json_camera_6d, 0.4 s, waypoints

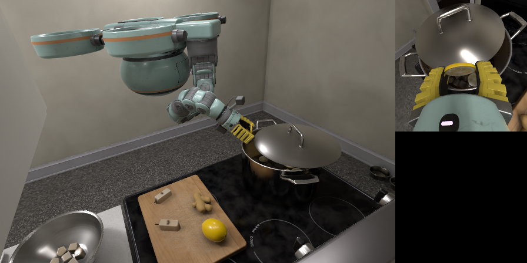R 182 5 772, 83 55 11, -23 51 -83, 49. Camera 605, -8 -86 -50
{"arm": {"position": [0.182, 0.005, 0.772], "rotation": [0.510, -0.661, -0.550, -0.232, 0.510, -0.828], "gripper": 0.049}}

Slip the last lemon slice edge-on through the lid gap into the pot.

{"arm": {"position": [0.183, 0.020, 0.781], "rotation": [0.518, -0.663, -0.541, -0.225, 0.504, -0.834], "gripper": 0.064}}
